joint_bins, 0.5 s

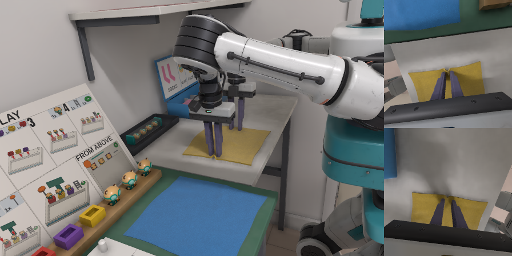R joints 85 44 -87 106 -91 86 -29, 446 -167 16, 1 9 -100, -100 -2 -1, 21. L joints 110 18 -119 98 -71 62 -18, 443 39 16, 1 -9 -100, 100 1 1, 14. Torso joints 266. Base. Camera 110 786 459, 44 -80 -40, -89 -45 -8

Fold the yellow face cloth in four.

128 128 128 129 128 129 129 20 131 126 125 128 132 127 127 14 128 128 128 128
